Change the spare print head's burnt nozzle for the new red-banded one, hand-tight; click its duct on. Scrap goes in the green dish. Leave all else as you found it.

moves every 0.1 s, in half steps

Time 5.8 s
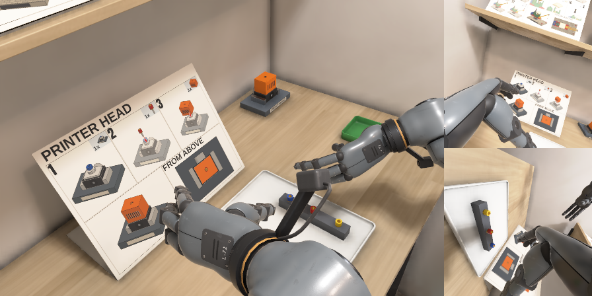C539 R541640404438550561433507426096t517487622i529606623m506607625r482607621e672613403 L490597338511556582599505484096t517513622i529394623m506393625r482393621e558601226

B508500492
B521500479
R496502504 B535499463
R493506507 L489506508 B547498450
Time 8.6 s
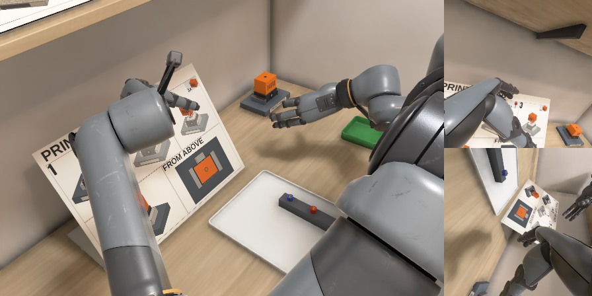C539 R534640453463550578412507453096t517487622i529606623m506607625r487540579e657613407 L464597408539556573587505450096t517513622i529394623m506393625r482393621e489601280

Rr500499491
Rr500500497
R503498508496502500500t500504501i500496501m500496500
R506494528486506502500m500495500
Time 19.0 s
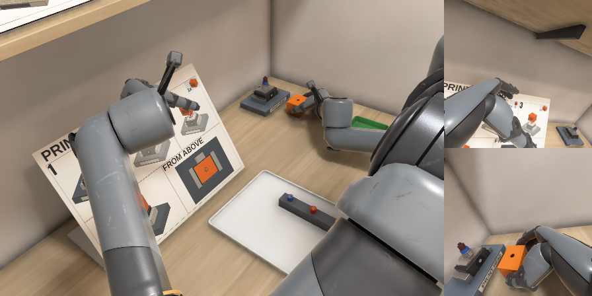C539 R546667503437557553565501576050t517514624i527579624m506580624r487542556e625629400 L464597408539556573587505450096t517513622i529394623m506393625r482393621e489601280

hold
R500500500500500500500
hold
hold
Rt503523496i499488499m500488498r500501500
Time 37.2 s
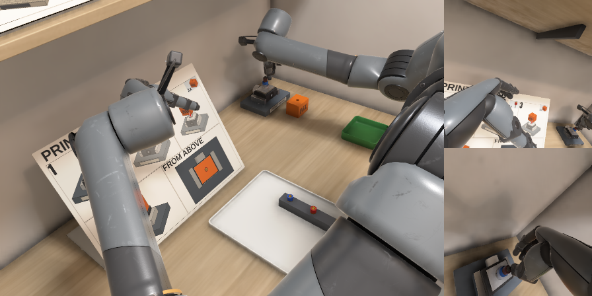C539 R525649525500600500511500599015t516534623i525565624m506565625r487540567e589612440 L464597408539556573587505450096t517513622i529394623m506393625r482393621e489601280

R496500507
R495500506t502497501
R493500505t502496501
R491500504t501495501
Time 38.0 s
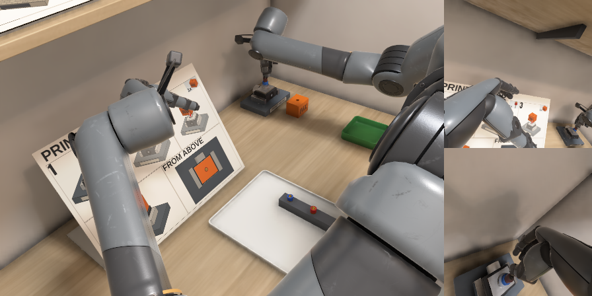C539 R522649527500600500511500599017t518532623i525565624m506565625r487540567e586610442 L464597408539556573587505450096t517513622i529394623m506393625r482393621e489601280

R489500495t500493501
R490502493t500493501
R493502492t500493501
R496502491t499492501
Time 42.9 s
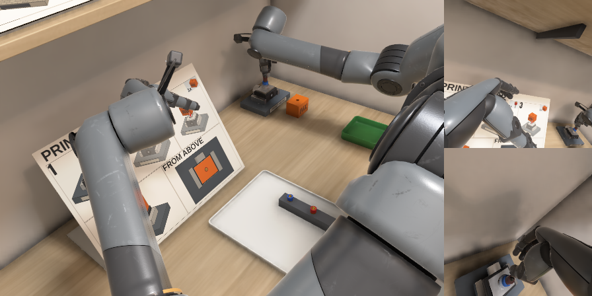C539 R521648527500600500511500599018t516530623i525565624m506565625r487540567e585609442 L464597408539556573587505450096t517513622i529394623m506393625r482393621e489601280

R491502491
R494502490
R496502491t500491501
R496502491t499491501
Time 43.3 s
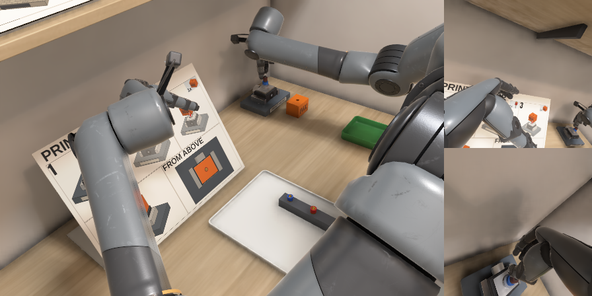C539 R519648526500600500511500599021t519528624i525565624m506565625r487540567e584609441 L463597408539556573587505451096t517513622i529394623m506393625r482393621e489601279

R500502491t498491501
R504502493 L502498501
R505500494t498497500
R504500493t497499500
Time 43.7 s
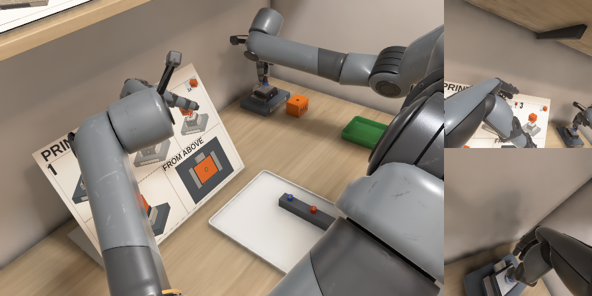C539 R519649525500600500511500599026t519523624i525565624m506565625r487540567e584610441 L464597408539556573587505451096t517513622i529394623m506393625r482393621e489601280

R504500493t497500500
R504500493t496501500
R505500494t496502500
R505500494t496502500
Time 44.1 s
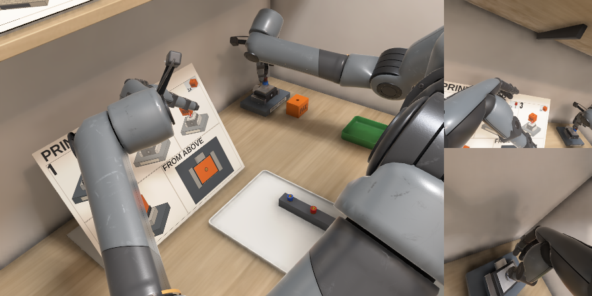C539 R519649523500600500511500599024t518525624i525565624m506565625r487540567e585611440 L464597408539556573587505451096t517513622i529394623m506393625r482393621e489601280

R507500495t496502500
R509500496t496502499
R509500496t496503499
R510500498
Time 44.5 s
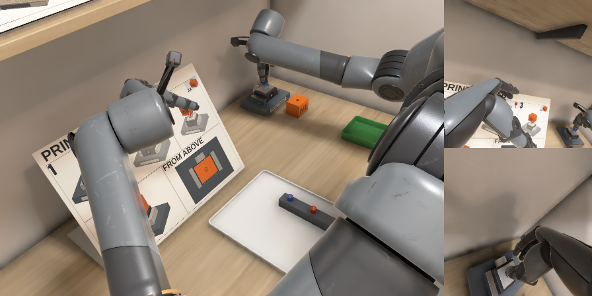C539 R519649522500600500511500599023t517526624i525565624m506565625r487540567e586611439 L464597408539556573587505450096t517513622i529394623m506393625r482393621e489601280

R510500498t497504499
R512500499
R511500501t497505499
R510500503t498506499
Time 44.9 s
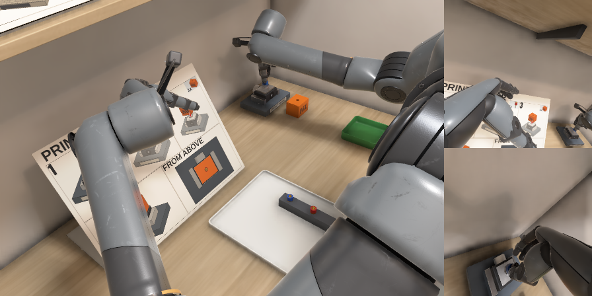C539 R520649521500600500511500599023t515526624i525565624m506565625r487540567e587612439 L464597408539556573587505450096t517513622i529394623m506393625r482393621e489601280

R510500503
R510500503t499507498 L500500500
R509500504t500508498
R510498507
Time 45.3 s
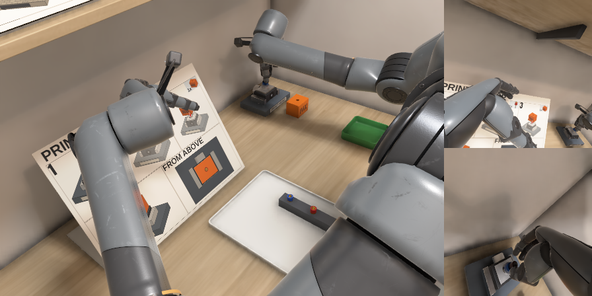C539 R522649521500600500511500599023t514526624i525565624m506565625r487540567e588613439 L464597408539556573587505450096t517513622i529394623m506393625r482393621e489601280

R510498507t502508498
R507498508
R507498508t503509498
R506498510
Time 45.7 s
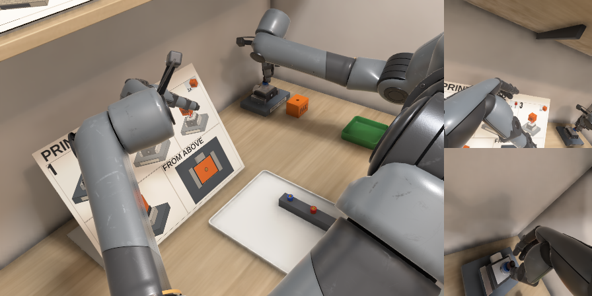C539 R523649522500600500511500599022t514527623i525565624m506565625r487540567e589613439 L464597408539556573587505450096t517513622i529394623m506393625r482393621e489601280

R505498509
R502498510t504509499
R502498510
R501498512t505508499
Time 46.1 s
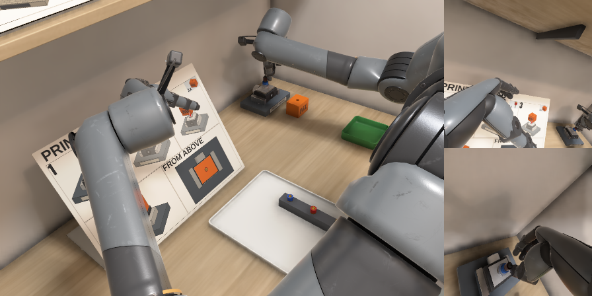C539 R524649523500600500511500599017t515532623i525565624m506565625r487540567e589613439 L464597408539556573587505450096t517513622i529394623m506393625r482393621e489601280

R500498509
R498498508t504503499
R496498507t504500500
R496498507t503498500
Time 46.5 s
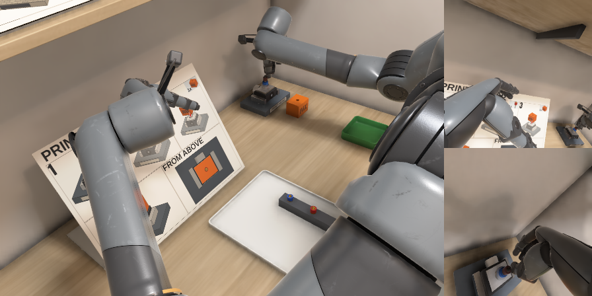C539 R524648525500600500511500599013t518536622i525565624m506565625r487540567e589612440 L464597408539556573587505450096t517513622i529394623m506393625r482393621e489601280

R496500507t502496501
R496500507t501495501
R495500506t501494502
R493500505t500494501
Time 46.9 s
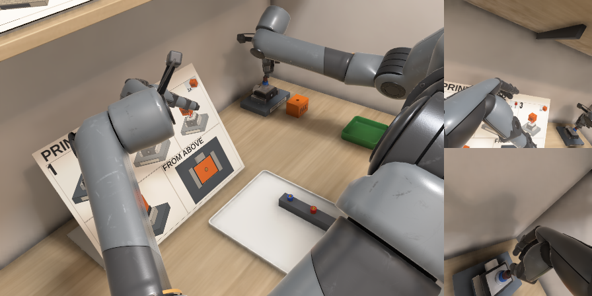C539 R523648527500600500511500599017t518532623i525565624m506565625r487540567e587611441 L464597408539556573587505450096t517513622i529394623m506393625r482393621e489601280

R492500503t500494501
R491500500t500494501
R491500500 L500500500
R490500497t500494501
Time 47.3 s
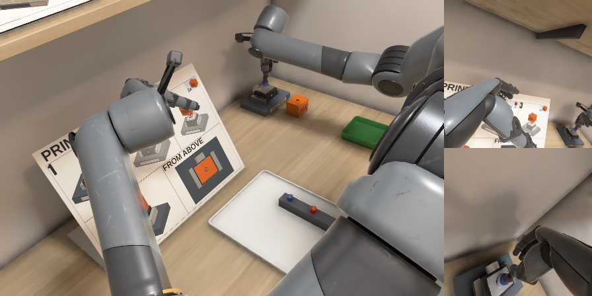C539 R522648527500600500511500599018t517531623i525565624m506565625r487540567e586610441 L464597408539556573587505450096t517513622i529394623m506393625r482393621e489601280

R488500496
R489500495t500494501 L499500497
R492502494t500493502
hold
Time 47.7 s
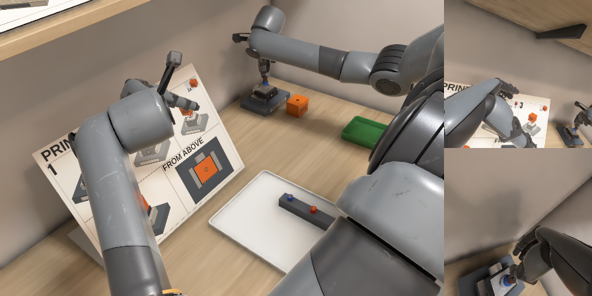C539 R520648527500600500511500599018t517531623i525565624m506565625r487540567e585609441 L464597408539556573587505450096t517513622i529394623m506393625r482393621e489601279

Rt500492502
R500502496
Rt499492501
Rt499491501
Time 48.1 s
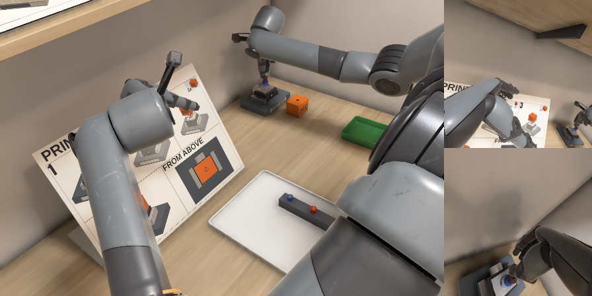C539 R520648527500600500511500599019t518530624i525565624m506565625r487540567e584609441 L464597408539556573587505450096t517513622i529394623m506393625r482393621e489601279

R504502497 L500500500
Rt498491501
hold
R502504496t497491501
R499506493
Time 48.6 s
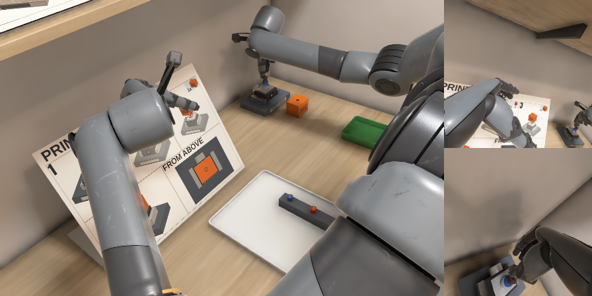C539 R520648527500600500511500599019t518529624i525565624m506565625r487540567e585609441 L464597408539556573587505450096t517513622i529394623m506393625r482393621e489601280

R497506492
R498506490t497490501
R498506490
R499506488t497489501
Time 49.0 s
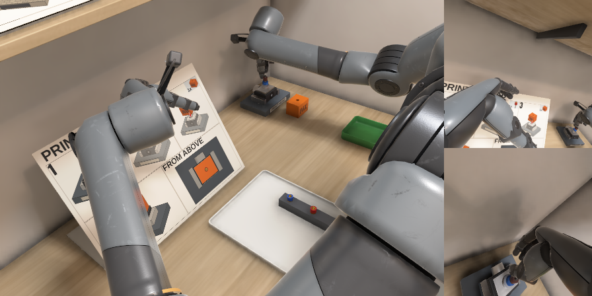C539 R519648526500600500511500599018t518531623i525565624m506565625r487540567e584609441 L464597408539556573587505450096t517513622i529394623m506393625r482393621e489601280

R498504486t497488501
R502504487
R506502492t496491501
R507500495t497496500
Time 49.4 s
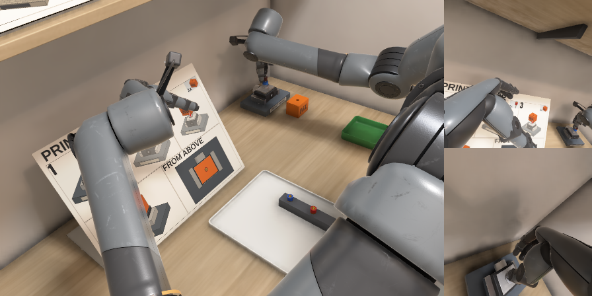C539 R519648524500600500511500599029t516520624i525565624m506565625r487540567e584610440 L464597408539556573587505451096t517513622i529394623m506393625r482393621e489601280

R507500495t498500500e510502503
R504500496t498503499 L502500501
R504500496t499505499
R504500496t499507499
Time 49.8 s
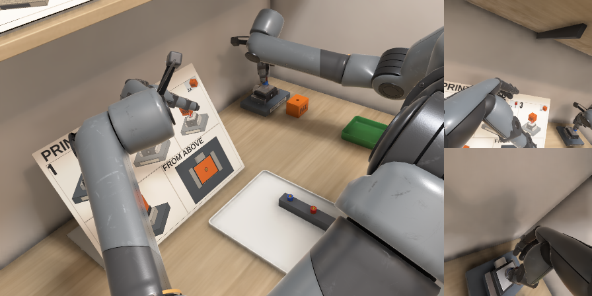C539 R519649523500600500511500599028t516521624i525565624m506565625r487540567e586611440 L464597408539556573587505450096t517513622i529394623m506393625r482393621e489601280

R504498496t499507499
R506498496t499507499
R507498499t499507499
R507498499t499507499
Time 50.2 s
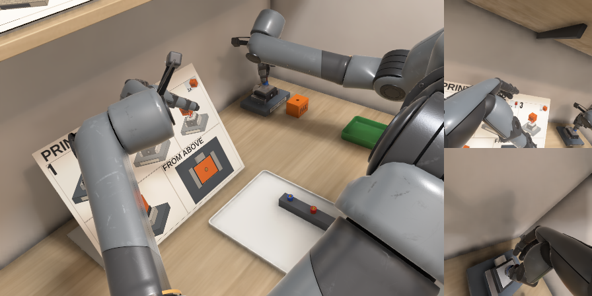C539 R520649522500600500511500599024t516525624i525565624m506565625r487540567e587611440 L464597408539556573587505450096t517513622i529394623m506393625r482393621e489601280

R509498500t499508499
R511498501t499508499
R510498503t499508499
R509500504t499508499
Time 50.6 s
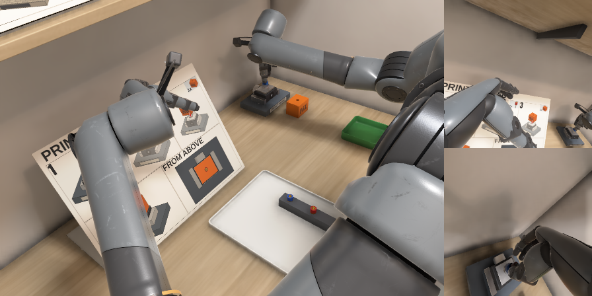C539 R521648521500600500511500599023t517526624i525565624m506565625r487540567e588612439 L464597408539556573587505450096t517513622i529394623m506393625r482393621e489601280

R511500505
R511500505t499509498
R510500507t499510498
R507500508t500510498
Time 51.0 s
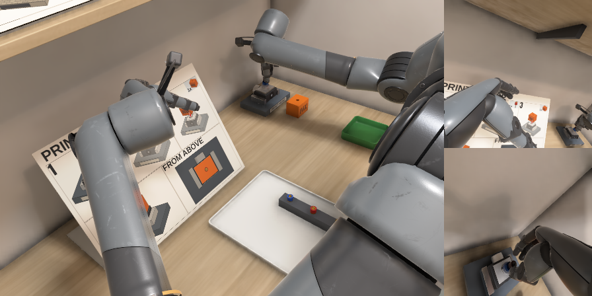C539 R522648521500600500511500599022t514526624i525565624m506565625r487540567e589613439 L464597408539556573587505450096t517513622i529394623m506393625r482393621e489601280

R506500510t501510498
Rt503510497 L500500500
R501500507
R499498506t504505499
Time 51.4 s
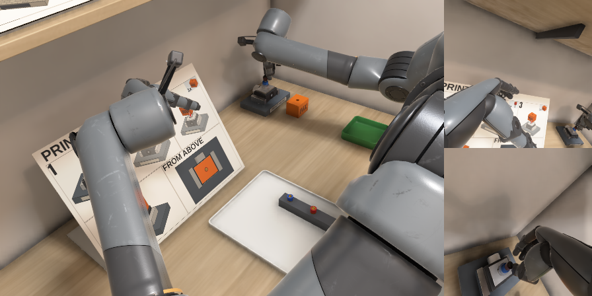C539 R524649523500600500511500599014t515535622i525565624m506565625r487540567e589612439 L464597408539556573587505450096t517513622i529394623m506393625r482393621e489601280

R500498504t504502500
R498498504t504499501 L498500499
R496498503t503496501
R498498504t503495501
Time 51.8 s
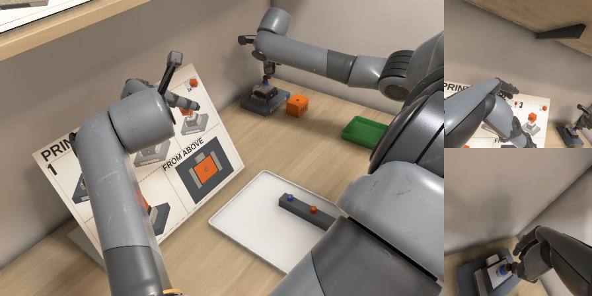C539 R524648524500600500511500599013t517536622i525565624m506565625r487540567e589612440 L464597408539556573587505450096t517513622i529394623m506393625r482393621e489601280

Rt503494501
R496500498t503493502
Rt502493502
Rt502493502
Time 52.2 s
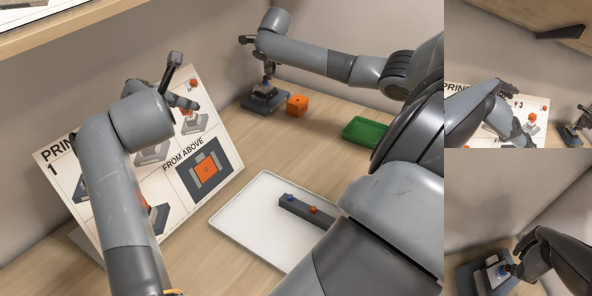C539 R525648524500600500511500599018t517531623i525565624m506565625r487540567e589612440 L464597408539556573587505450096t517513622i529394623m506393625r482393621e489601279

Rt502494501
hold
Rt503496501
Rt503498500
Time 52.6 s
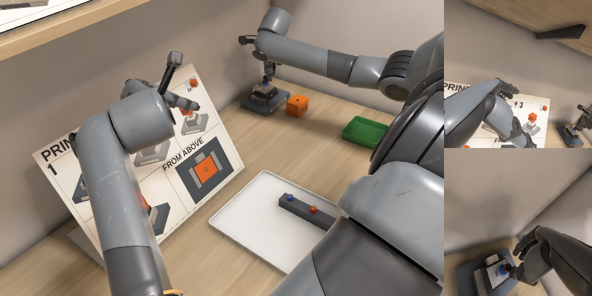C539 R525649524500600500511500599023t516526624i525565624m506565625r487540567e590612440 L464597408539556573587505450096t517513622i529394623m506393625r482393621e489601279

R496498498t504500500
R505498498
R510498494t504501500
R500498482
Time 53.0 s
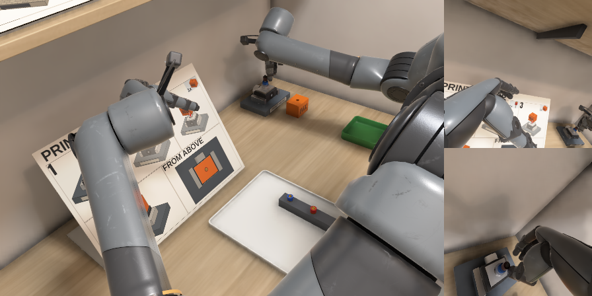C539 R526648523500600500511500599023t519526624i525565624m506565625r487540567e591613440 L464597408539556573587505450096t517513622i529394623m506393625r482393621e489601279

R488500474t501502500 L502500501
R475500479t500502500
R470498488t498504500i500497500m500496500
R479498496t497505500i500496500m500495500 L499500502
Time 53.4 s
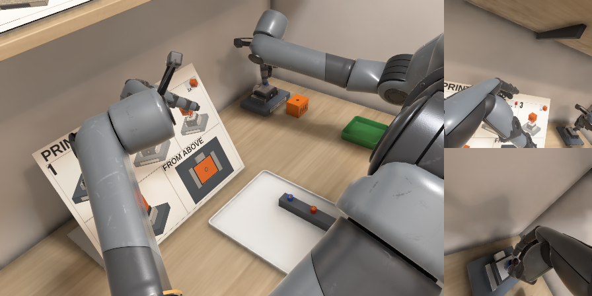C539 R521648519500600500511500599018t519529624i525564624m506564625r487540567e589613438 L464597408539556573587505451096t517513622i529394623m506393625r482393621e489601279

R494502499t498505500i500496500m500495500
Rt499505500i500496500m500495500
Rt499505500i500496500m500495500
Rt499500500i500496500m500495500
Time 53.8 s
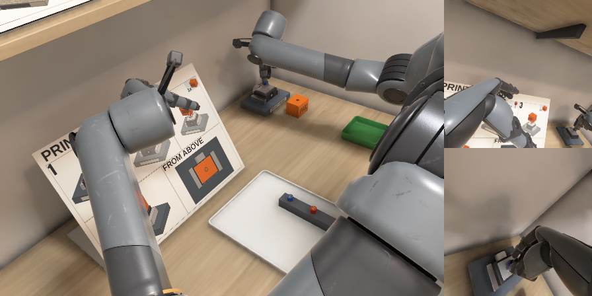C539 R521648519500600500511500599008t517534624i525559625m506558625r487540567e588613438 L464597408539556573587505450096t517513622i529394623m506393625r482393621e489601280

R500500500500488500500i500495500m500497500
R502500501500446500500i500495500m500500499
R503500499500408500500t500504499i500498500m500498499
R503500499499392502500t501514496i500496498m500494497r500500498e581498525 L503498499
